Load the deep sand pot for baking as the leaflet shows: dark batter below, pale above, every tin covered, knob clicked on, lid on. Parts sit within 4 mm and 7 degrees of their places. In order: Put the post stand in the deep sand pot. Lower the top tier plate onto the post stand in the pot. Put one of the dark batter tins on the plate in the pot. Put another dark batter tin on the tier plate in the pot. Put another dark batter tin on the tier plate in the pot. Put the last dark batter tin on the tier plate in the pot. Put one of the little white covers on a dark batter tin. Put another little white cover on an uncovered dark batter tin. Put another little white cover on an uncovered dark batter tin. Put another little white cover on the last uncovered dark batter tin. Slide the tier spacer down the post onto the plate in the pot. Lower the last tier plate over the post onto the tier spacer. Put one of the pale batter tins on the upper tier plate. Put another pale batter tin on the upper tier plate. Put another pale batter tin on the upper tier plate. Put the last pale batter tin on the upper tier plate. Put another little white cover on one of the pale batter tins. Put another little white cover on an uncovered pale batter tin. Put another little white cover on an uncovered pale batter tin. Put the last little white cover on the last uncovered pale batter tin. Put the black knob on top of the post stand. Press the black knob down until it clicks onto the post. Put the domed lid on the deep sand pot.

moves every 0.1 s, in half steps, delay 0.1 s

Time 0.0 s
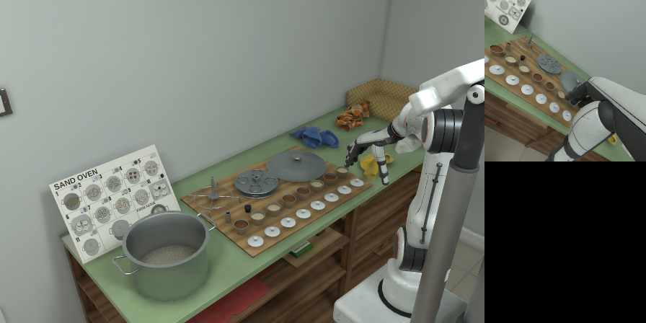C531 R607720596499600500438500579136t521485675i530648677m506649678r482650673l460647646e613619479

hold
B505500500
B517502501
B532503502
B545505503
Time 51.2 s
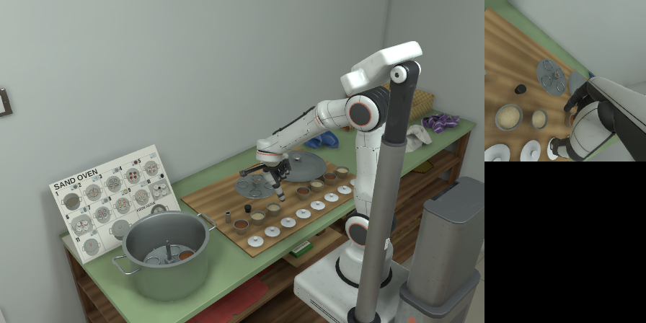C531 R532747610532595503486502599044t521521677i521612678m509562605r486557593l469555584e578620517

R577524573505500498500
R577524573
R572522570
R559518556
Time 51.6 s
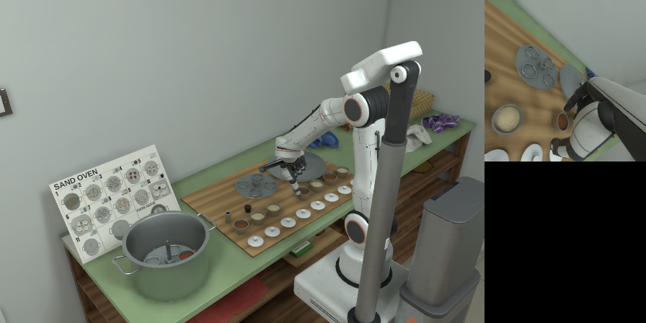C531 R549752625532595503486501599044t521521677i521612678m509562605r486557593l469555584e578622524

R542512540
R523504521
hold
hold
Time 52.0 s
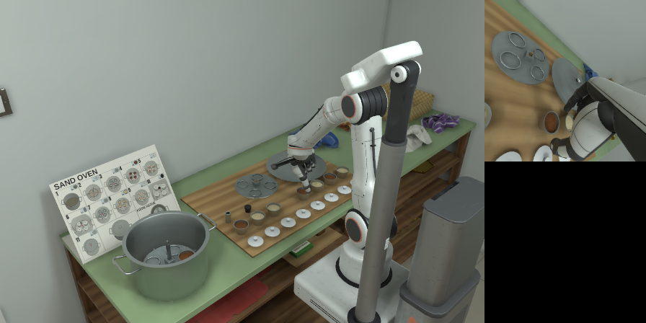C531 R557755633532595504486501599044t521521677i521612678m509562605r486557593l469555584e578623528

hold
hold
hold
R500500500
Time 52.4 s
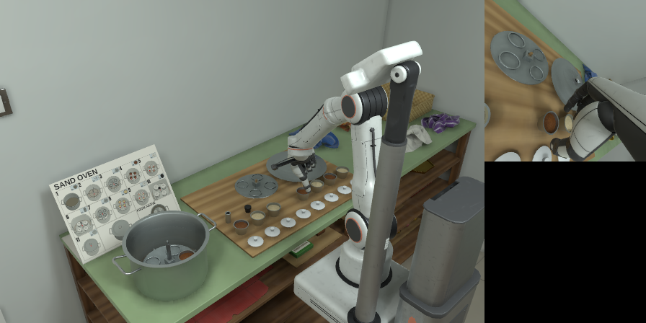C531 R556755633532594505486500599044t521521677i521612678m509562605r486557593l469555584e578623528

R497500501
hold
hold
hold
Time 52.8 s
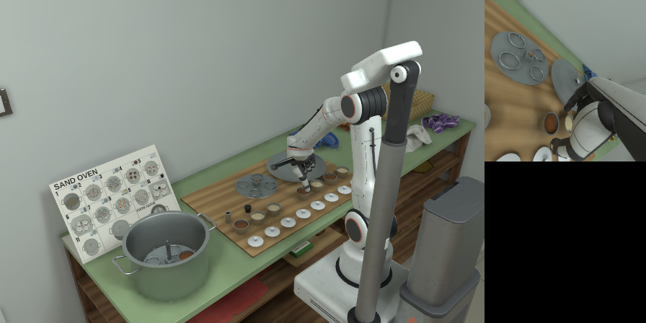C531 R556755633532594505486500599044t521521677i521612678m509562605r486557593l469555584e577623528

R501514498
R500532500499500502500
R500544500
R500542500
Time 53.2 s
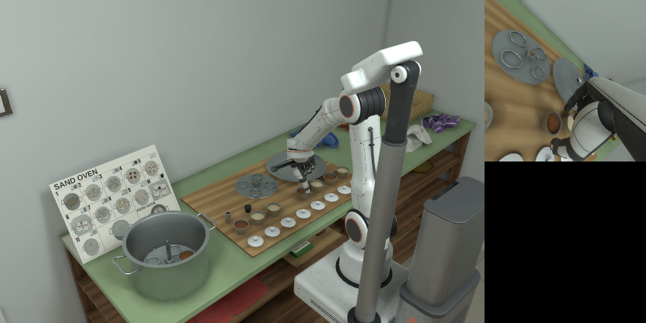C531 R556760633532595504486500599044t521521677i521612678m509562605r486557593l469555584e576624532

R501534498
R500522500
hold
hold
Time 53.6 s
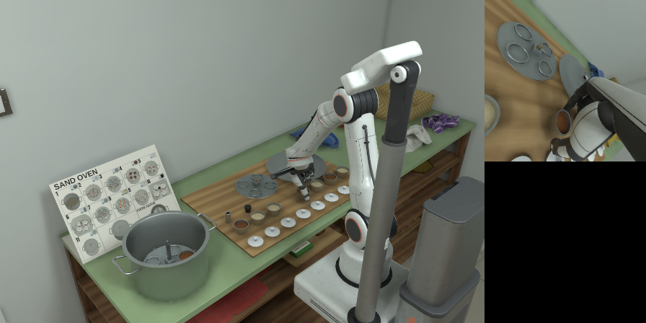C531 R556766633532595504486500599044t521521677i521612678m509562605r486557593l469555584e574626536

R501498498
Rt500505500i500498500
Rt500510500i500492500
Rt500513500i500488500
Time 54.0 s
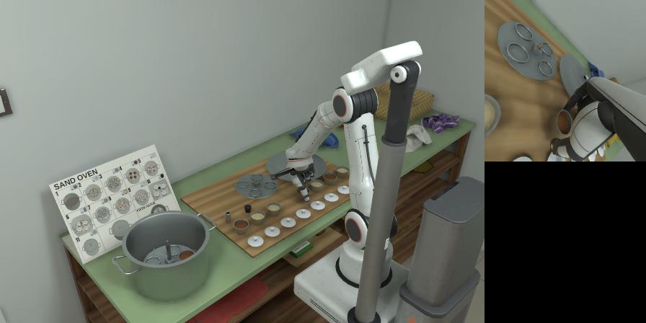C531 R556766633532595505486500599041t521524677i521610678m509562605r486557593l469555584e574626536

Rt500512500i500489500
Rt500501500i500499500
Rt501503499i501497499m500500499r500500499l501500499
Rt501507498i501493498m500499495r500500496l501501496
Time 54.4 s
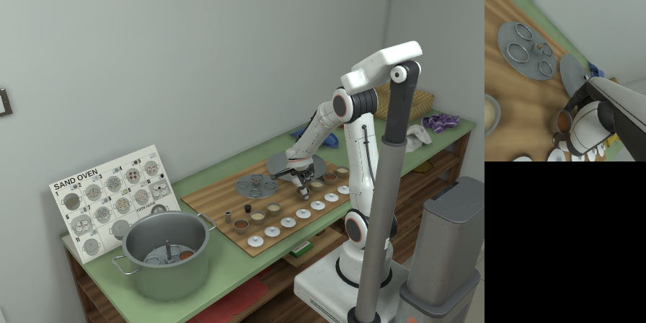C531 R556766633532595505486500599029t521532677i521603678m509562605r486557593l469555584e574626536

Rt501509498i501491499
Rt500510498i500490499m500500495r500500496l501501496
Rm500500495r500500496l501501497
Rt500510498i501490498r500501496l501501497
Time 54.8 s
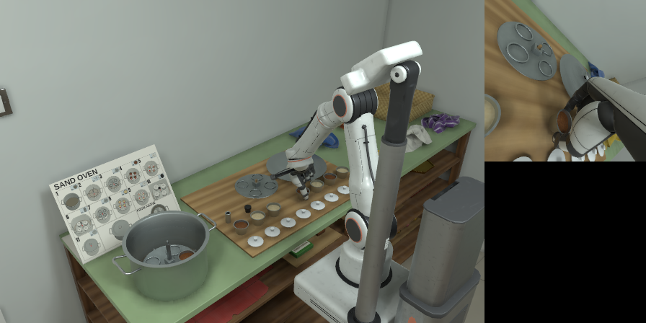C531 R556766633532595505486500599026t522534676i521601678m509561599r486557589l470557579e574626536

Ri501489498m500500496r500501496l500501497
Rm500500496r500501496l500501497
R501494498
R501474498m500501496r499501496l500501497
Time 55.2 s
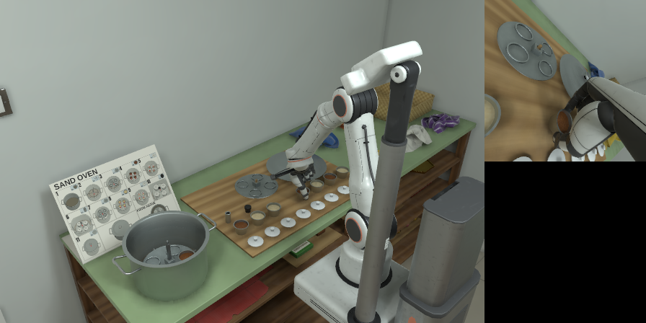C531 R556766633532595504486500599025t521534676i521600678m509561593r486558584l470558575e574625536

R496450495500498500500
R476434481500496500500
R453430464500494500500m500502498r500502499l500500499
R434440449500488500500
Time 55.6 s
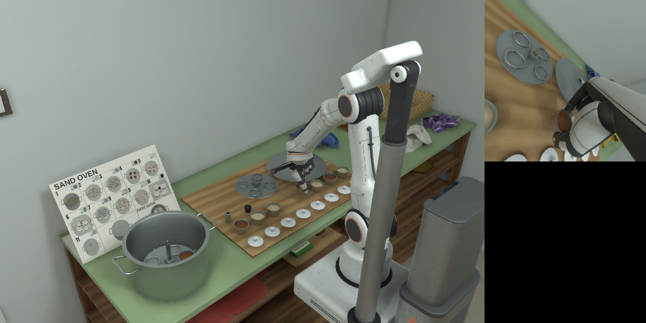C531 R550753629531595506483499599026t521534676i521600678m509563590r486559580l469559573e578622525

R427456441498482499500
R423468436498476499500
R418472436497474501500
R417476434497474501500
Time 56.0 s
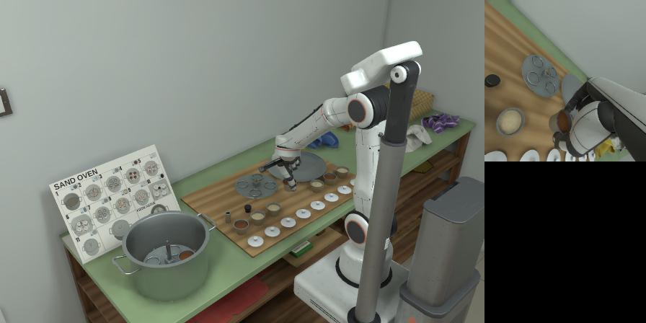C531 R534745617531594512467499595027t521534676i521600678m509564589r486560580l469559572e581620515

R417476434497472501500
R417476434497472501500
R418474436497470501500
R418474436497470501500
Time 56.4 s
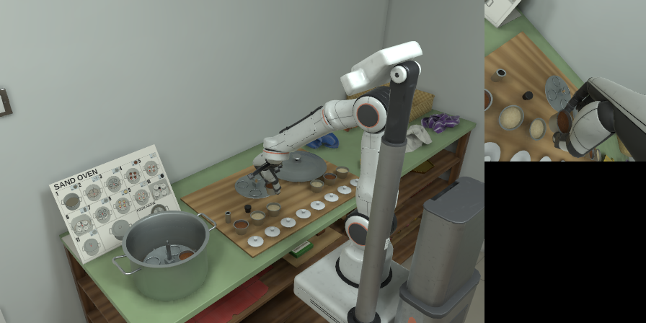C531 R518740605529594517451499587027t521534676i521600678m509564589r486560580l469559572e584619510

R419474435497468501500
R418474436496468503500
R420474437496468503500
R420476437497470501500
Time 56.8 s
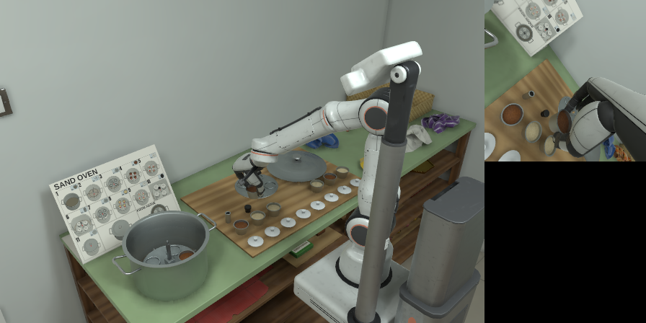C531 R499735591524594523432499573027t521534676i521600678m509564589r486560580l469559572e586619507

R420476437497470501500
R418476436497468501500
R420476437496468503500
R418476436496468503500
